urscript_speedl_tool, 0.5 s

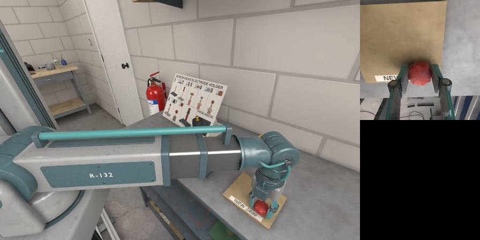R 208 505 302, 0 100 0, 67 0 -74, 39. Base. Camera 1336, -4 50 87, 100 9 0

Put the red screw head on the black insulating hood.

speedl(in_tool([0.000, -0.002, -0.071, 0.00, 0.00, -0.10]), a=5)
rq_move(251)
set_base([0.000, 0.000, 0.000])
